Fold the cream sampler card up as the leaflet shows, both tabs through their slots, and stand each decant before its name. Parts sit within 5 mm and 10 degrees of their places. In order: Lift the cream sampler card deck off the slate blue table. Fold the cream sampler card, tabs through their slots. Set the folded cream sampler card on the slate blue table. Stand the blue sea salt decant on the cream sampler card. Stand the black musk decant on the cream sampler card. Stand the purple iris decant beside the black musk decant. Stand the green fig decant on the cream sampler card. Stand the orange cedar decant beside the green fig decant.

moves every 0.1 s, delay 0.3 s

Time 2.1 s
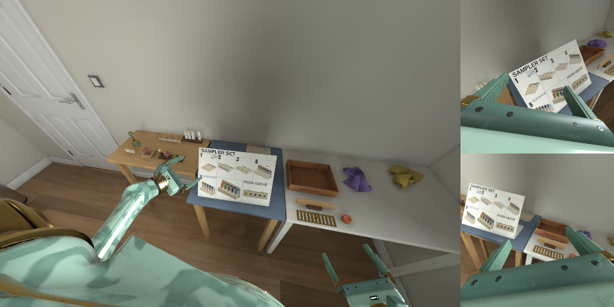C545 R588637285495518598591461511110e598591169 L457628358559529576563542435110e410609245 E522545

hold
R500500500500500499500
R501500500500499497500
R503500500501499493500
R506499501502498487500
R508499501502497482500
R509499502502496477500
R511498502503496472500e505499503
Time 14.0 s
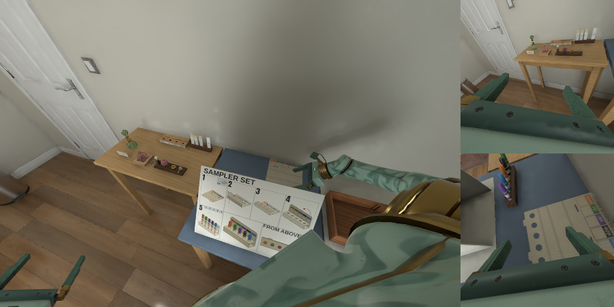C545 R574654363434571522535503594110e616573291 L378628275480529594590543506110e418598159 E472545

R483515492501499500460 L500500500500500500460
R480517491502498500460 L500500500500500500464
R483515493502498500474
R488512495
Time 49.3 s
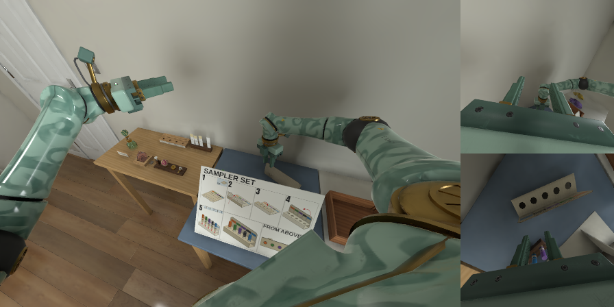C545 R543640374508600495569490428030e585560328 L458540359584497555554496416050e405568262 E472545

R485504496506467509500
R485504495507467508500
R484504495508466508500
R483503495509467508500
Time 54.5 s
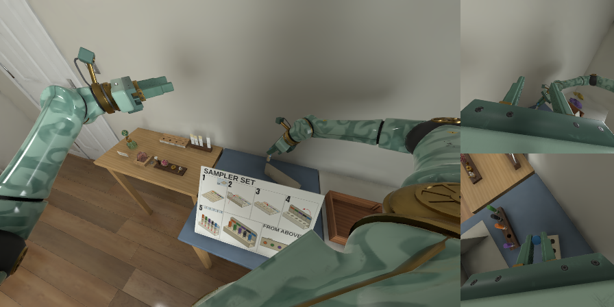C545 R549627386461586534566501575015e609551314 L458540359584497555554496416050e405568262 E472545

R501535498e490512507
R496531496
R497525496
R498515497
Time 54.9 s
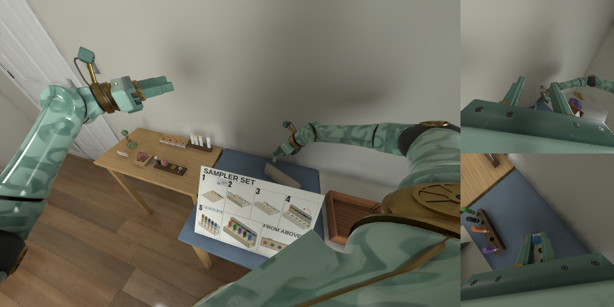C545 R554640390464586536570500571015e606556316 L458540359584497555554496416050e405568262 E472545

R499506498
R500501499
hold
hold
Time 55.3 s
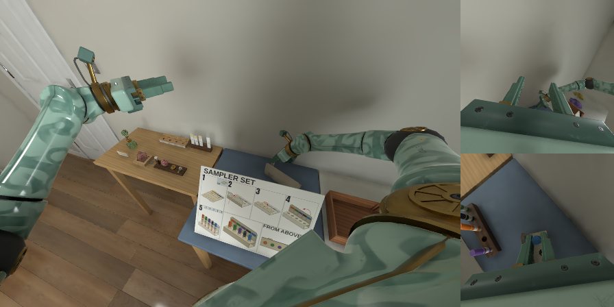C545 R554647389464586537570499571015e603559317 L458540359584497555554496416050e405568262 E472545

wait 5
R500500499
R499502499
R499504499
R499505499
R500505499
R500505499
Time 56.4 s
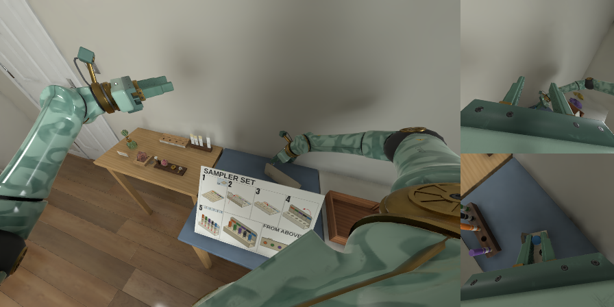C545 R553648389464586537570499571015e603560317 L458540359584497555554496416050e405568262 E472545

R500505499
R500505500
R500504500
R500504500
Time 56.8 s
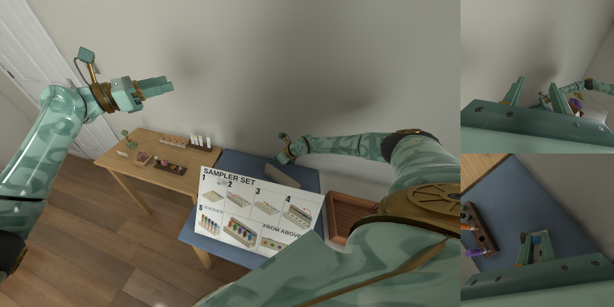C545 R553651388464586537570499571015e602561317 L458540359584497555554496416050e405568262 E472545

R501505499
R500505499
R500505500
R500505500
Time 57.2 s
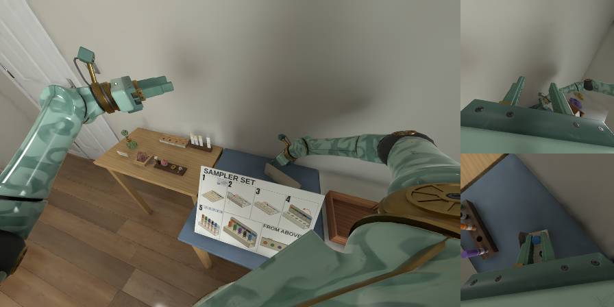C545 R553653388464586537571500571015e601563317 L458540359584497555554496416050e405568262 E472545

R500505499
R500505499
R500505499
R500505500
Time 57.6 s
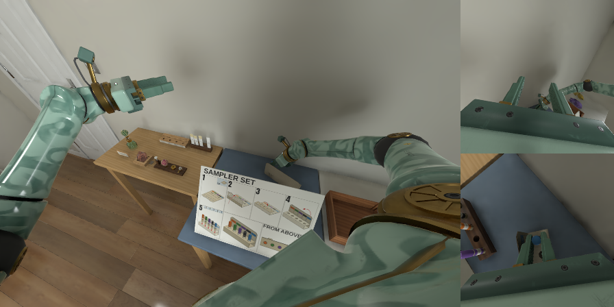C545 R553655388464586537570499571015e600564317 L458540359584497555554496416050e405568262 E472545

R501505500
R500504500
R500504500
R500499500
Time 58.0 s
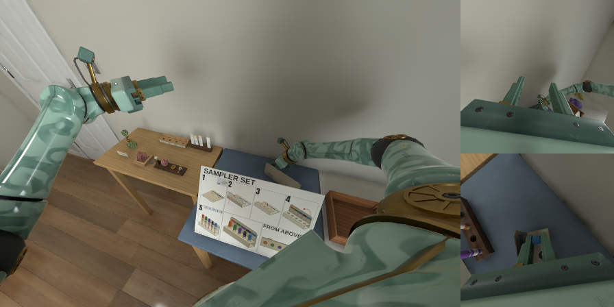C545 R553658388464586536570500571015e599566317 L458540359584497555554496416050e405568262 E472545

hold
hold
hold
hold
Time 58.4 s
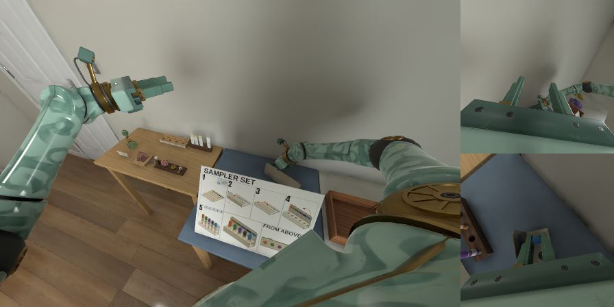C545 R553658388464586537570499571015e599566318 L458540359584497555554496416050e405568262 E472545

hold
R500500500500500500510
R500500499500500500507
R500499499
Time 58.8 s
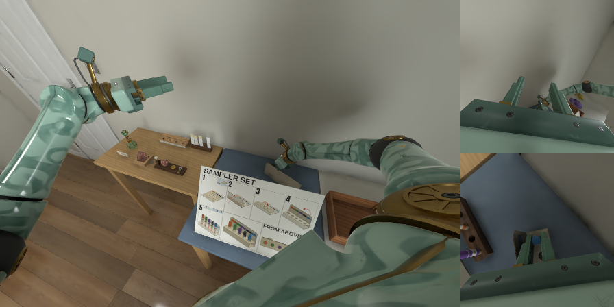C545 R553658388464586537570499571015e599566318 L458540359584497555554496416050e405568262 E472545

hold
R501494499
R503484497
R504473496
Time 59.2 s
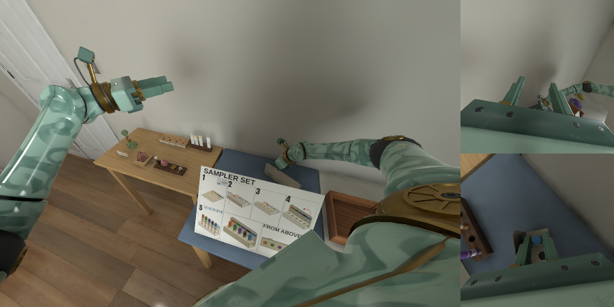C545 R553658388464586537570499571022e599566318 L458540359584497555554496416050e405568262 E472545

R506464495
R503460494500499501508
R494460492500496501500
R477468489500491502500
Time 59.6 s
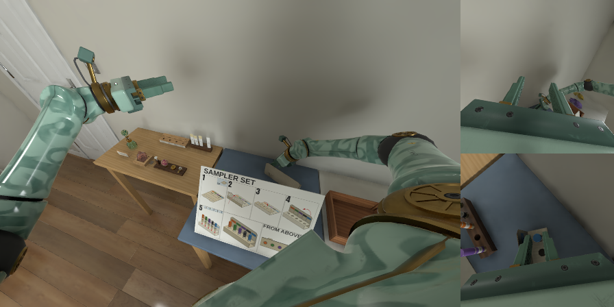C545 R555650387464586537571499571022e605559315 L458540359584497555554496416050e405568262 E472545

R456484488500486503500
R441496487501484503500
R437499487501483503500
R437499486501483504500
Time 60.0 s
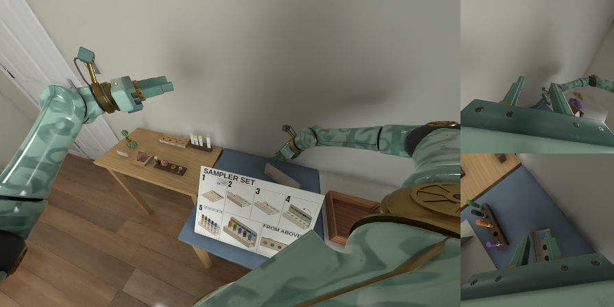C545 R549635383459585534564500577030e608554314 L458540359584497555554496416050e405568262 E472545

R438499485501483504500
R439502485501482504500e470513518
R442507486501480504500
R452511488502480504500
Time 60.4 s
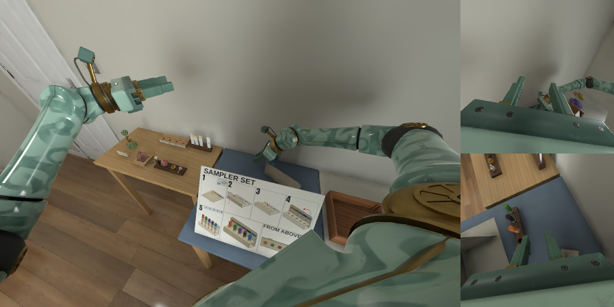C545 R522635377448582523542501591030e598560321 L458540359584497555554496416050e405568262 E472545

R469515490502483504500
R484514493501487503500
R494508497500493501500
R499503499500497500500
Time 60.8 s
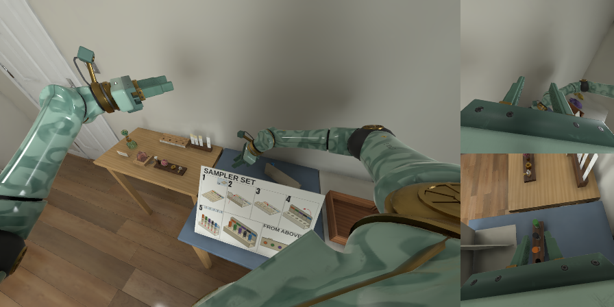C545 R499638371439579508514501599030e585567326 L458539359584497555554496416050e405568262 E472545

R500501500
hold
hold
R501510500
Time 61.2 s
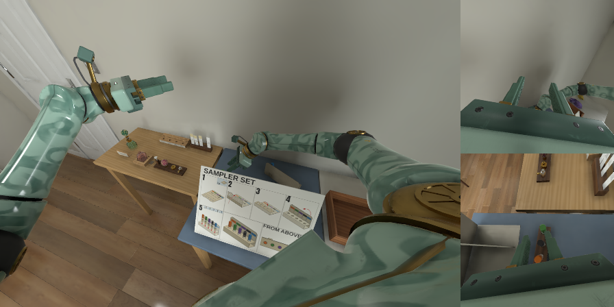C545 R496642370437578502504500600030e582569327 L458539359584497555554496416050e405568262 E472545

R501520500
R501524500
R501524500
R501522500501500500500
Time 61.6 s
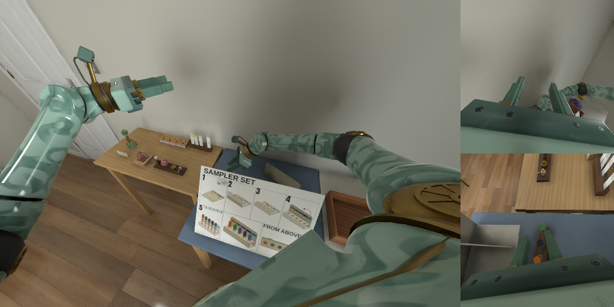C545 R496645370437578502504501600030e580572326 L458539359584497555554496416050e405568262 E472545

R500519499
R500511499
hold
hold
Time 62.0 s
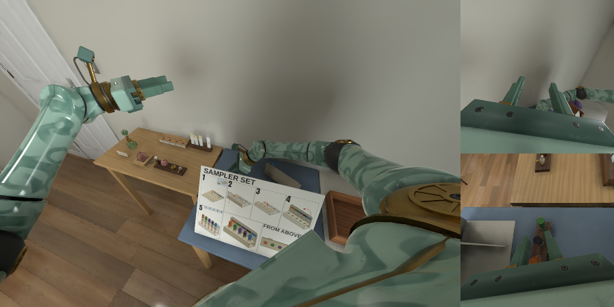C545 R496655371437578502504500600030e576578324 L458539359584497555554496416050e405568262 E472545

hold
hold
R500500500500500500492
hold
R500500499500500500492
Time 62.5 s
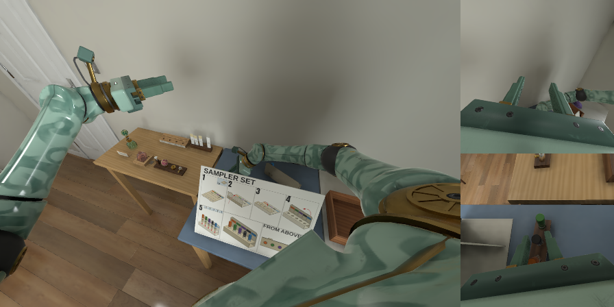C545 R496657370437578503504500600030e575578324 L458539359584497555554496416050e405568262 E472545

hold
R500499499500500500493
hold
R500493500
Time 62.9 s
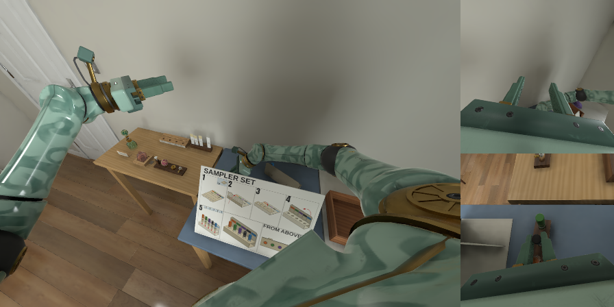C545 R496657371437578503504500600016e575578324 L458539359584497555554496416050e405568262 E472545

R501483500
R501471500
R500462500
R500455500
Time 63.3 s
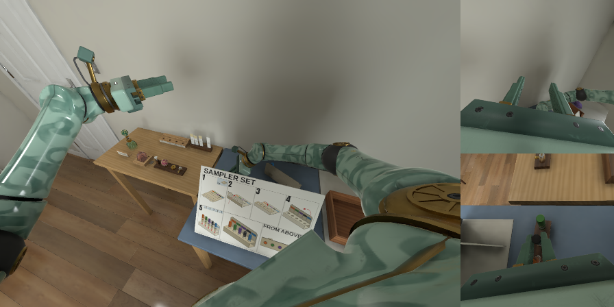C545 R497654370437578503504500600015e577576325 L458539359584497555554496416050e405568262 E472545

R502450500
R513456502499502500500
R531471506499505500500
R545484509500508501500
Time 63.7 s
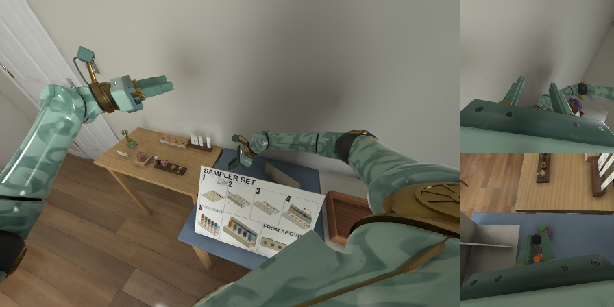C545 R497635371437578503505499600015e585566327 L458539359584497555554496416050e405568262 E472545

R552493509500509501500
R553498509500509500500
R553499510500509500500
R553500510500509500500
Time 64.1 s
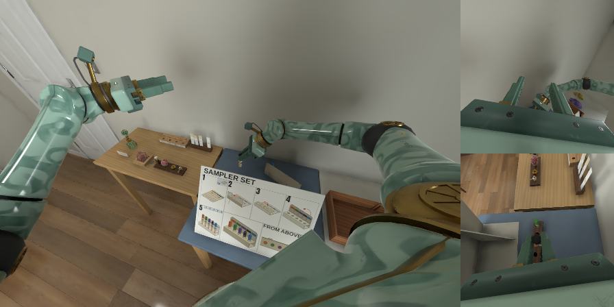C545 R514626374437577510515500599015e598559321 L458539359584497555554496416050e405568262 E472545

R553499510500509500500
R553499510500509500500
R553499510500509500500
R548505509500508500500
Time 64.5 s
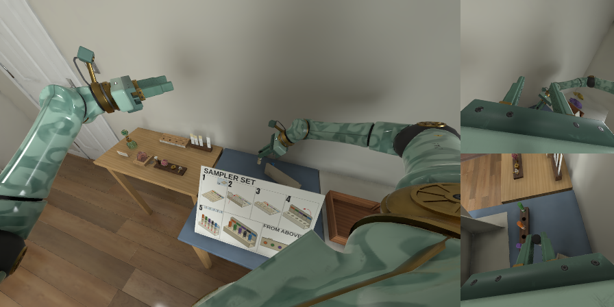C545 R538626379439577518529500596015e608554314 L458539359584497555554496416050e405568262 E472545

R539515506500507500500
R525526502500505499500
R509534498
R499535496
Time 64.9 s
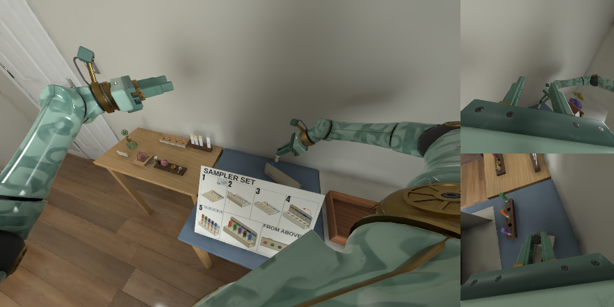C545 R558629383442577525540500592015e612552310 L458539359584497555554496416050e405568262 E472545

R496530496
R497521497
R498511498
R500504499e498499502
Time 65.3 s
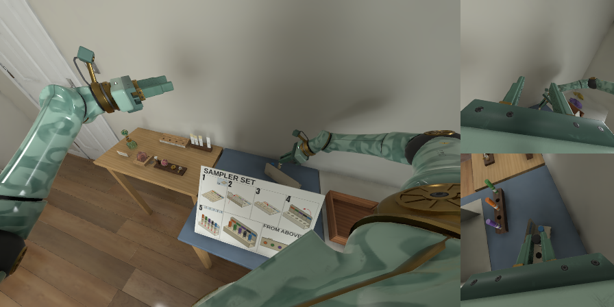C545 R560644382443578526542500591015e609559311 L458539359584497555554496416050e405568262 E472545

hold
hold
hold
R499500499
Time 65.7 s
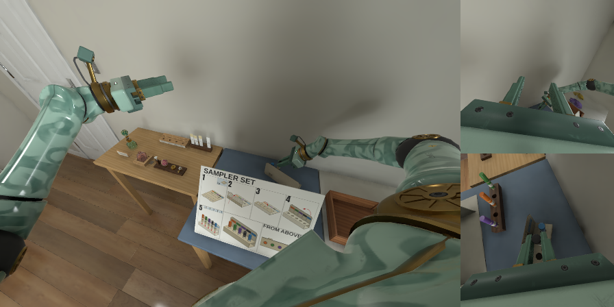C545 R560647382443578526542500591015e608560312 L458539359584497555554496416050e405568262 E472545

R499502499
R500505499
R500505500
R500505500
R501505499
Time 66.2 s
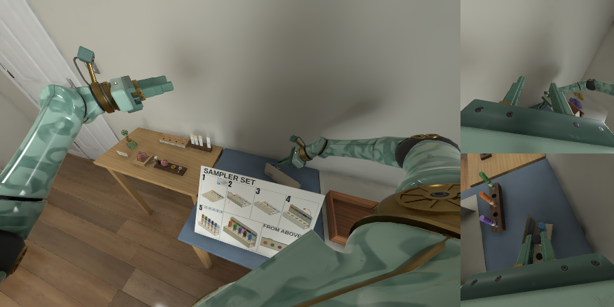C545 R559648382443578526542500591015e607561312 L458539359584497555554496416050e405568262 E472545

R500505499
R500505500
R500505500
R500505499
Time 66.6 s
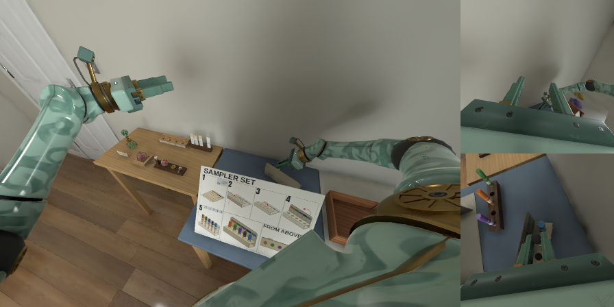C545 R559651382443578526542500591015e606563312 L458539359584497555554496416050e405568262 E472545

R500505499
R500505500
R500505500
R500505499
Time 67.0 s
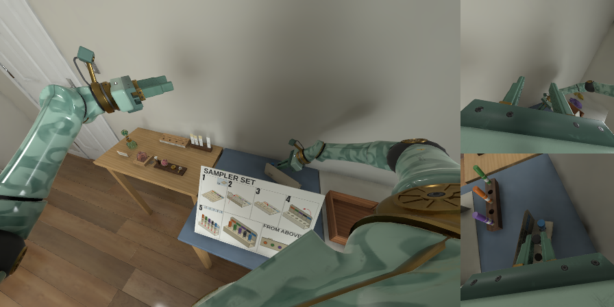C545 R559653382443578526542500591015e605565312 L458539359584497555554496416050e405568262 E472545

R500505499
R500505500
R500505500
R500505500
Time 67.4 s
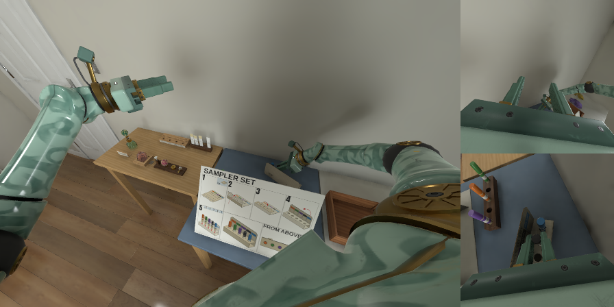C545 R559656381443578526542500591015e604567313 L458539359584497555554496416050e405568262 E472545

R501505500
R500505499
R500505499
R500499499
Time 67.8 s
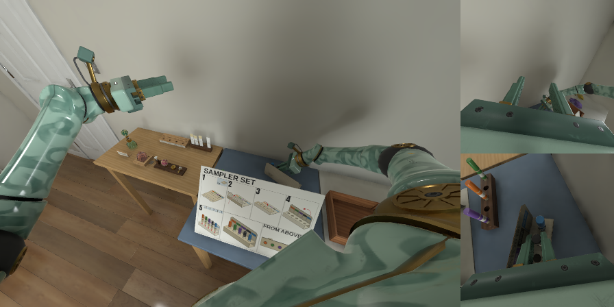C545 R559658382443578526542500591015e603569313 L458539359584497555554496416050e405568262 E472545

hold
hold
hold
hold
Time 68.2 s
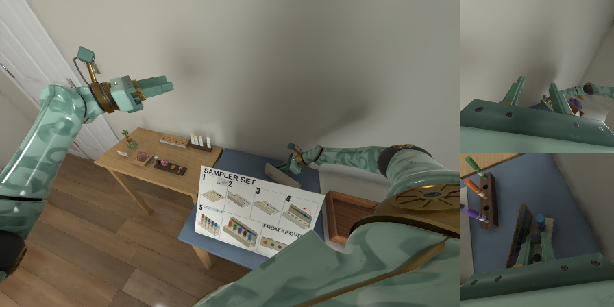C545 R559658381443578526542500591015e603569313 L458540359584497555554496416050e405568261 E472545

hold
R500500500500500500510
R500500500500500500507
hold
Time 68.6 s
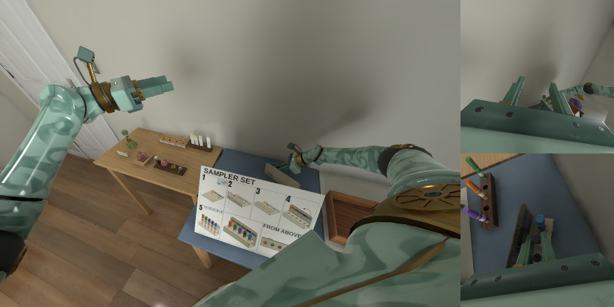C545 R559658382443578526542500591015e603569313 L458539359584497555554496416050e405568262 E472545

hold
R501495499
R504485498
R507475497
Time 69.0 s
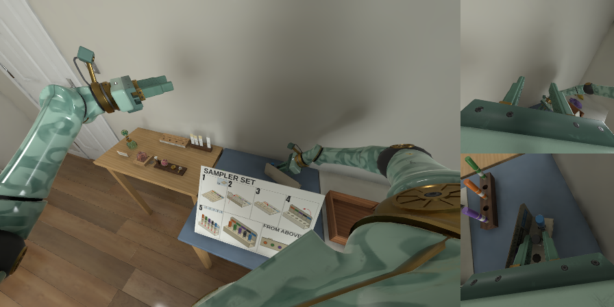C545 R559658382443578526542500591022e603569313 L458539359584497555554496416050e405568262 E472545

R509466496
R508460495500500501508
R503458492500499501500
R489465487500497500500
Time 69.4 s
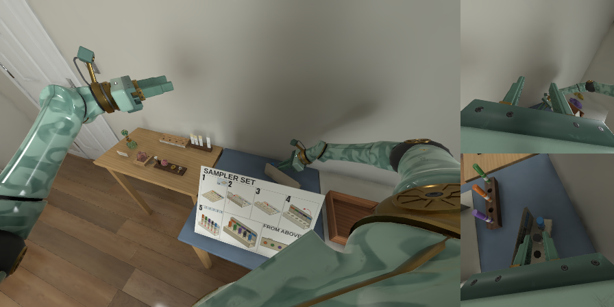C545 R562648381443578527542500591022e609561311 L458539359584497555554496416050e405568262 E472545

R467482481499495500500
R450495477499494501500
R443500475500493501500
R444501474500493500500
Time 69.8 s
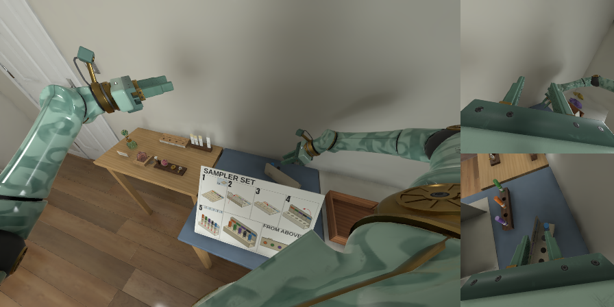C545 R557635375442578524539500592030e614551308 L458539359584497555554496416050e405568262 E472545

R447505475500493500500
R455510478500493500500
R470516486500494500500
R485516492500495500500
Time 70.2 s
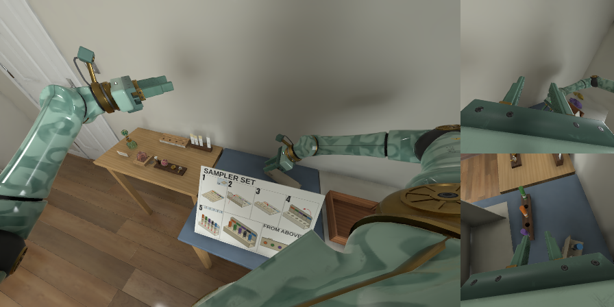C545 R533636364440578518529500596030e610555311 L458539359584497555554496416050e405568262 E472545

R494511496
R498504498
hold
hold
